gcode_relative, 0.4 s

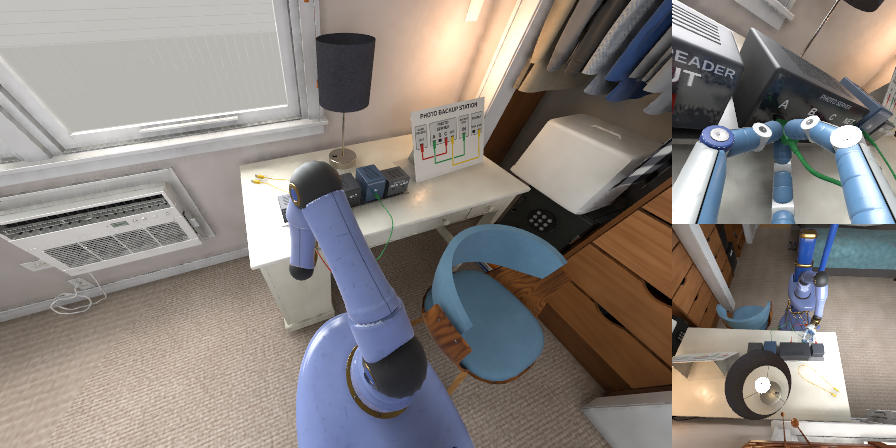R 590 -7 48, 88 -46 -10, -46 -89 5, 5, tips 0 -10 143, 9 4 143, -10 4 144. Base. Camera 14 126 655, 63 -22 -75, -33 -95 0

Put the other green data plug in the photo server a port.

G91 G1 X3.9 Y0.2 Z-0.2 A0.0 B0.0 C0.0 S0.0
